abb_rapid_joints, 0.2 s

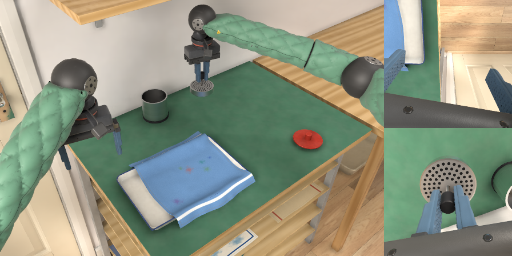R joints 89 17 -77 63 -97 101 -134, 979 -40 174, 0 0 -100, 0 100 0, 17. L joints 73 63 -50 115 93 -115 50, 669 391 243, 0 0 -100, 0 100 0, 110. Torso joints 530. Base. Camera 9 428 838, 70 -31 -64, -41 -91 -1
T_ROB_R: MoveAbsJ [89.3,17.2,-77.0,63.5,-96.8,100.6,-134.4], vmax, fine, tool0;
T_ROB_R: g_MoveTo 17.2;
T_ROB_L: MoveAbsJ [73.0,62.5,-50.2,114.7,92.7,-115.4,49.9], vmax, fine, tool0;
T_ROB_L: g_MoveTo 110.0;
Set_torso [529.6];
Set_base [0.0,0.0,0.0];

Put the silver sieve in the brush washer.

T_ROB_R: g_MoveTo 0.0;
Set_base [0.4,-1.5,0.2];
